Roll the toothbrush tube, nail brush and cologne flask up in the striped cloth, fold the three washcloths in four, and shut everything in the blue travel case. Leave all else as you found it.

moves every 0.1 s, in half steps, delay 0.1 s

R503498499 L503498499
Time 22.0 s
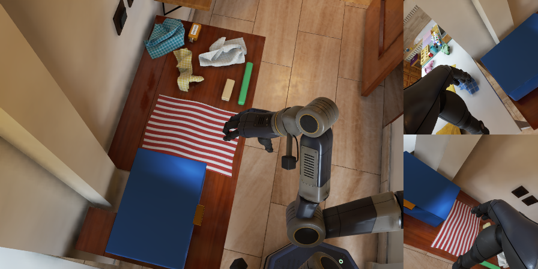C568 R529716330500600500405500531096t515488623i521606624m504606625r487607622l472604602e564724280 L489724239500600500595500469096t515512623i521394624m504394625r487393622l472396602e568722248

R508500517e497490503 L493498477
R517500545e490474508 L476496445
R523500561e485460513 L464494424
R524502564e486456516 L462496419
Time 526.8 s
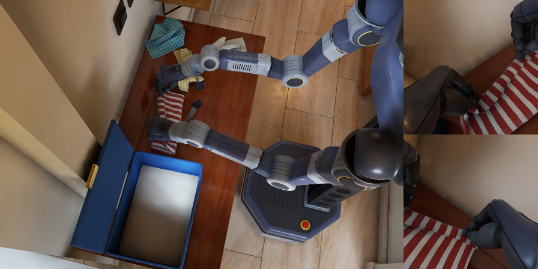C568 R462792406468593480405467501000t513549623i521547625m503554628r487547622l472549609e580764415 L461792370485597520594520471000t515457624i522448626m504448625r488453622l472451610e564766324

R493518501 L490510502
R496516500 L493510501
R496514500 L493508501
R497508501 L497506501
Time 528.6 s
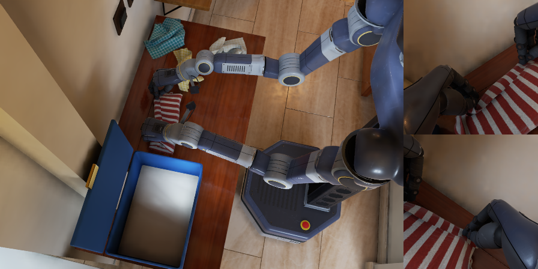C568 R457798407466592480406465502000t513549622i521547625m503554628r487547622l472549609e577762415 L455796372480596521593525472000t515457624i522448626m504448625r488453622l472451610e561765325

R492506503500500504500 L490510502502498510500
R495506502500500504500 L492512503503500508500t502482493i498512496m500506498
R495508502 L493514501504500506500t502479491i498513495m501506497
R495508502501502503500 L493512501503498508500t503476490i498515494m501507497
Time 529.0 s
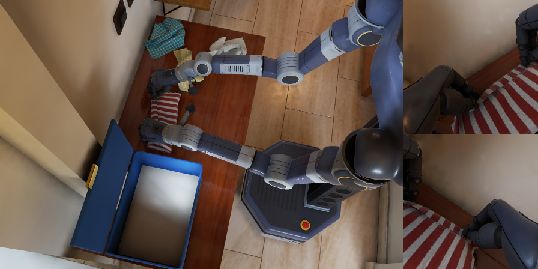C568 R455800408463591480407462502000t513549622i521547624m503554628r487547622l472549609e576762416 L452799372474594523591532474000t515457624i522448626m504448626r488453622l472451610e562765325

R496506500500502504500 L493508501503498508500t502483494i498511496m501505498
R497506501 L495508502501500507500t501485494i497509496m500505498
R499502502499500502500 L497506501500500504500t501485495i496510496
Li498511496m500506497
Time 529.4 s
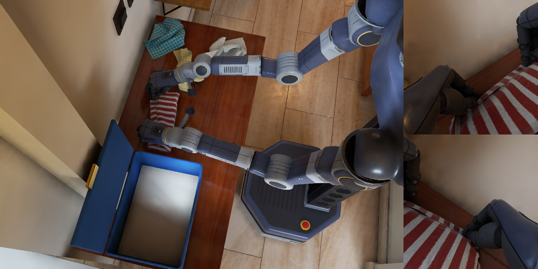C568 R454802408461590481408461503000t513549622i521547624m503554628r487547622l472549609e575761416 L450801373469592524590537475000t514457624i521448626m504448626r488453622l472451610e562765324

hold
hold
R498498499 L500496500
R496496498t503505499i499497499m502495497r500503501l499503500 L497496501t502490496i499507498m501503498r500497500l499497500
R496496498t503491501i500509501m501506498r500511501l499512501 L496496500t501504499i500495500m500493499r499486502l498487501
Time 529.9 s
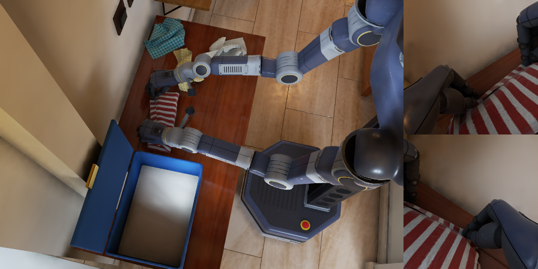C568 R453802408461590480408460503000t513549622i521547624m503554628r487547622l472549609e575761416 L450801373469592524590537475000t514456625i521448626m503448626r488453622l472451610e562765324

R496496498t502477502i501519501m501513498r499519501l499520501 L496496500t501517500i500485500m500487500r499483501l499480501
R496494500t504477502i500522501m501508497r500518500l501520500 L495496502t501520500i500484500m500489499r500483500l501484500
R497494501t504476502i501517501m501511499r501510499l501512499 L497496503t501519500i500485498m500488500r501491499l501491499
R498496499t501489500i499508500r501507499l501506499 L497496501t500510500r501492499l501494499
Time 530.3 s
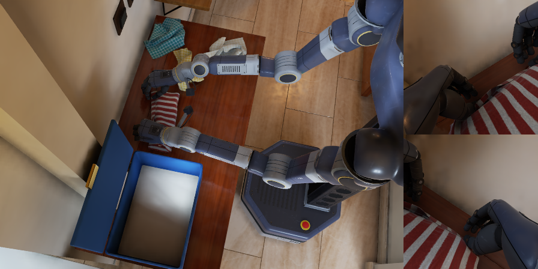C568 R452801408461590481408460503016t514533624i522562625m504564626r486564623l471567610e573760416 L449801373469592524590537475017t515469625i521437627m504437625r487437623l471433611e560764325

R496496498t500493500m500505500 L497496501t500505499i500497499
R496496498 L497496501
R498496499 L497496501t500501500
R498498499 L497496501t500499500
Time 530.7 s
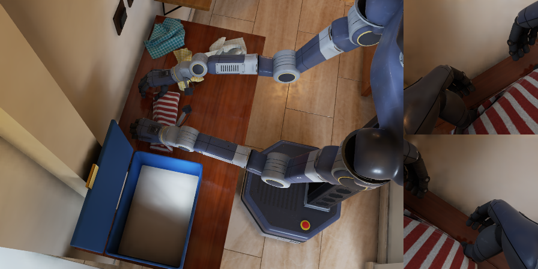C568 R451801408461590481408460503033t515522624i521570626m504571625r487570622l472573609e572759416 L448800374469592524590537475034t515479624i521430625m504430625r488429622l472427610e559764325

Lt500498501
Rt499500500
hold
Rt499501500
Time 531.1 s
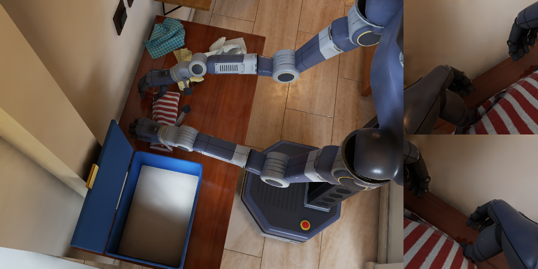C568 R450801408461590481408460503034t515521624i521570626m504571625r487571622l472573609e572759416 L447800374469592524590537475033t515477625i521430625m504430625r488429622l472427610e559763326

hold
R502496501t500501500 L501496498
R502482501500498496500 L501482498499500497500
R501468503501498494500t500501500 L500468500499500493500
R501462503501500492500 L500462500498502490500
R502468501500500491500 L501464498497502492500
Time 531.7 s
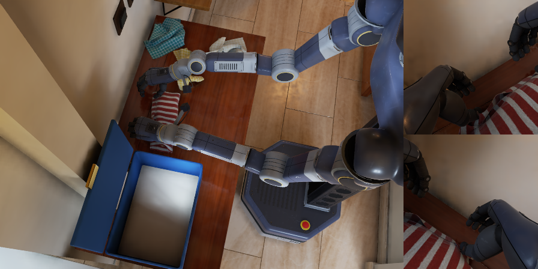C568 R450797408463591480407463502033t515523624i521570626m504571625r487571622l472573609e571758416 L447797374471593523590534475032t515477625i521430625m504430625r488429622l472427610e558763326

R502478501500498496500 L501478498
hold
L502498501
hold
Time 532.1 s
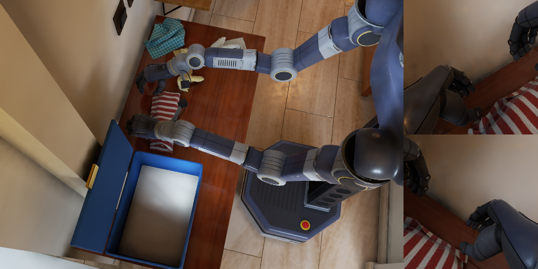C568 R450793409467592480406467501032t515523624i521570626m504571625r487571622l472573609e569757417 L447792374475594522591531474032t515477625i521430625m504430625r488429622l472427610e556762327

hold
hold
R513490495500500496500t500491500i500509500m500508500r500509500l501508500 L514492493497500492500t500508500i500492500m500492500r500492500l500492500
R528482491500500489500t500483500i500517500m500515500r500513501l500517500 L525484487496500485500t500516500i500483500m500485500r500484500l500483499
R533478491500500489500t500476500i500524500m500519501r500521500l500519498 L528480486495500482500t500523500i500476501m501482501r500482501l500478497
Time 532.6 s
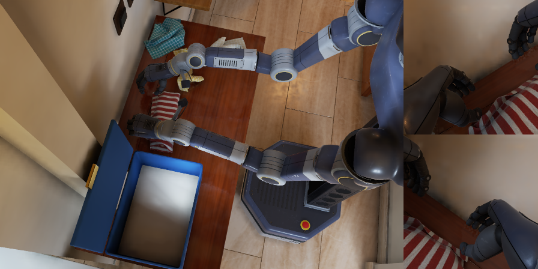C568 R452792408469593480405469501041t515519624i521575626m504575625r487575622l472578610e570758416 L449791373479595521593527473040t515481625i521426625m504426625r488425622l472423610e556762327

R533480491500500489500t500479500i500519500m500522500r500516500l500516496 L530482487495500482500t500520499i500481500m500482500r500482500l500483496
R531482490500500489500t500485500i500512500r500516499l501509496 L528482486494500484500t500512499m500486499r500487499
R531480490500500489500i500506499r500510499l500507497 L527482488495500482500m500492499
R532480488501500487500l500505498 L527482488495502482500t500502500
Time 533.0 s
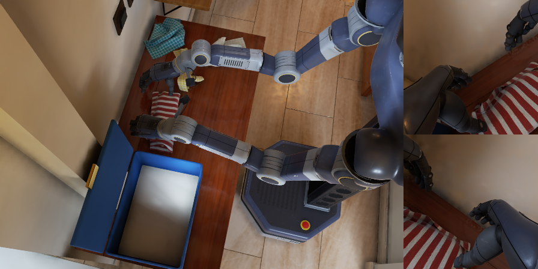C568 R459788406477595481403477501089t515494625i521598626m504599626r487597622l473596607e572760415 L455787370491598517595513472084t515503624i521404625m504404625r488404622l472402606e555761327

R529482489500500489500r500502500l499504498 L525484487494502484500i500499500
R518488495501500494500i500501500 L517490492496500489500
R507496499
hold
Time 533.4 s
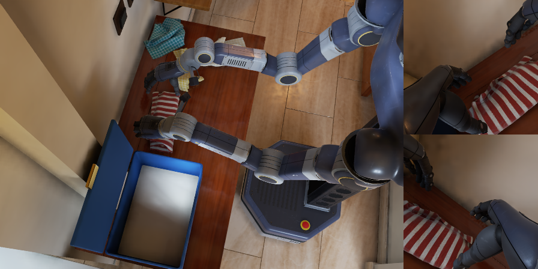C568 R464785404483597481401483501092t515493625i521600625m504600625r487601622l472599605e574760415 L460785367501599514596503472086t515504624i521402625m504403625r488402621l472402606e554760327

hold
hold
R507506490499496493500 L512506499503500503500t500496500i500504500m500504500r500504500l500503501
R511516481500492485500 L521514497506500505500t500492501i500504501m500502500
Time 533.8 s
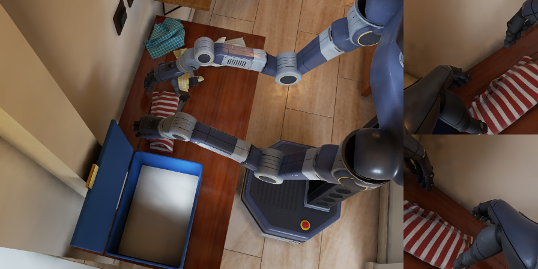C568 R464785404484597481401484501092t515493625i521600625m504600625r487601622l472599605e574760415 L460785368501599514596503472086t515504624i521402625m504403625r488402621l472402606e553760327

R513520477501490483500 L527520495507498503500t500497500i500503500m500503500l500502501
R513520477501490483500 L524518496506498505500t500491500i500504500m500503500
R510520478501490483500 L523518497505500504500t501483500i499509500m500505500
R512520479501492483500 L523516497505500504500t500502500i500499500m500500501
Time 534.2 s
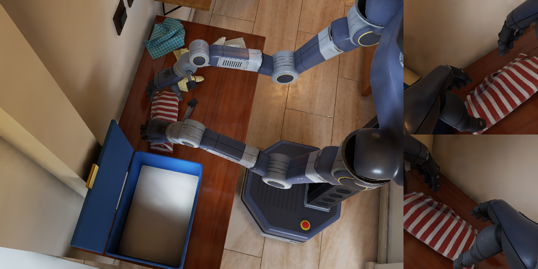C568 R467790399499598481400497494092t515493625i521600625m504600625r487601622l472599605e570758415 L465789367497598519596508473073t515495625i521408626m504407625r488406621l472405607e560764325

R508510486500494489500 L516510499i500497500m500499500
Lm500498500
R502498501
hold
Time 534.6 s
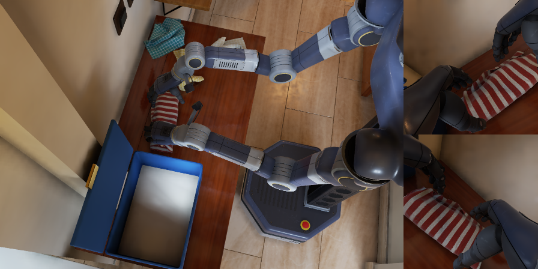C568 R468792397506598481401504490092t515493625i521600625m504600625r487601622l472599605e567756414 L467791367495598521596510473077t515499625i521407626m504407625r488406621l472405607e565766323

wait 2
R502502501 L503502499
R502506501 L503506499
R502508501 L503510499
R503510499 L502510501
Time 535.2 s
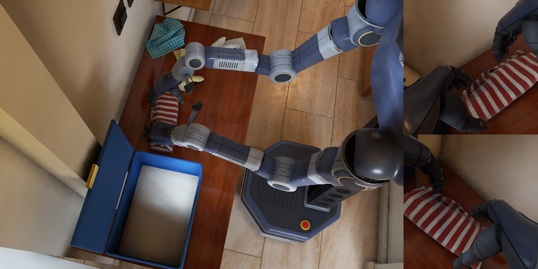C568 R468793397506598481401504490092t515493625i521600625m504600625r487601622l472599605e567756414 L467792367496598521596510473077t515499625i521407626m504407625r488406621l472405607e565766323

R503510499 L500510500
R503510499 L502508501
R502508501 L503508499
R502508501 L503510499
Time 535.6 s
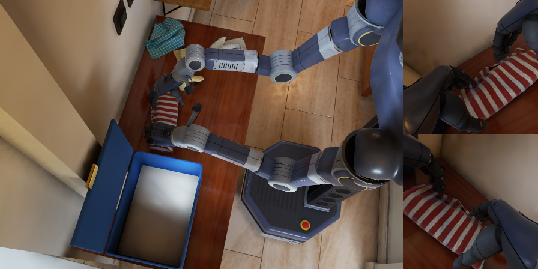C568 R468796397506598481401504490092t515493625i521600625m504600625r487601622l472599605e568756414 L467794367496598521596510473077t515499625i521407626m504407625r488406621l472405607e565767323

R502510501 L503510499
R503510499 L502510501
R503510499 L502510501
R503510499 L503510499
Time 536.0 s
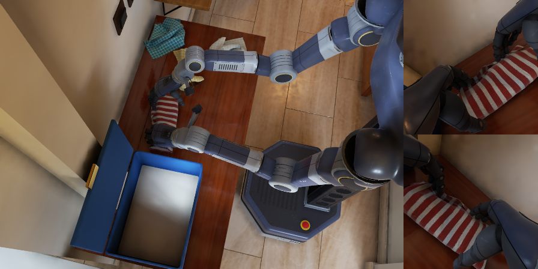C568 R468798397506598481401504490092t515493625i521600625m504600625r487601622l472599605e568756414 L467797367496598521596510473077t515499625i521407626m504407625r488406621l472405607e566767322

R503510499 L503510499
R503510499 L503510499
R502510501 L502510501
R502510501 L502510501
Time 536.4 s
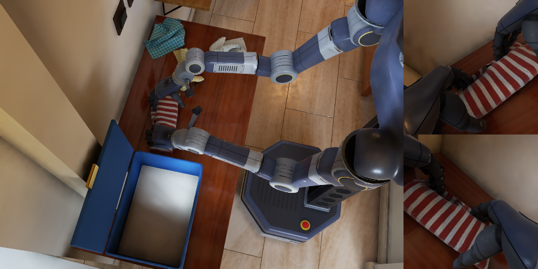C568 R468801397506598481401504490092t515493625i521600625m504600625r487601622l472599605e569757414 L467800367496598521596510473077t515499625i521407626m504407625r488406621l472405607e566767322

R502506501 L502506501
hold
R503500499
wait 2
Ri500499500r500499500l500499501 Lt500501500i500499500m500501500r500502500l500501500
